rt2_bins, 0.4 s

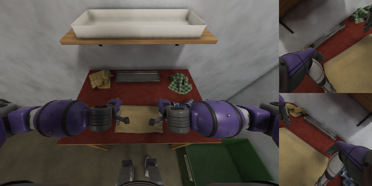R 311 -109 78, 0 0 -100, 100 0 0, 96, tips 15 -12 123, 21 104 125, 4 106 125, -13 106 121. L 315 112 77, 0 0 -100, -100 0 0, 96, tips 15 12 123, 21 -106 124, 4 -106 126, -12 -106 122. Base. Head 0 54. Camera 100 0 567, 58 0 -81, 0 -100 0

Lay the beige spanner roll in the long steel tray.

0 128 128 128 128 128 128 1 128 128 128 128 128 128 128 128 128 128 128 128 128 128 128 128 128 128 0 128 128 128 128 128 128 128 128 128 128 128 128 154 128 128 128 128
